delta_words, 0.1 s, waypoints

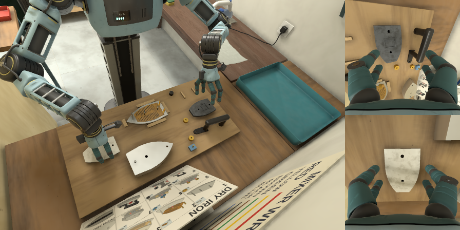R -192 646 255, 0 100 0, 50 -1 -87, 92, tips 19 -54 131, 19 54 131, -19 54 131, -19 -54 131. L 232 573 491, 17 91 -39, 46 -42 -78, 92, tips 19 54 131, 19 -54 131, -19 -54 131, -19 54 131. Base. Camera 1507, 11 83 54, 99 -13 0

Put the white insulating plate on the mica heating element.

R down 20 tipaway 0 open 1t500500500i500500500m500500500r500500500 L right 0 open 1t500499500i500500500m500500500r500500500 B500500500
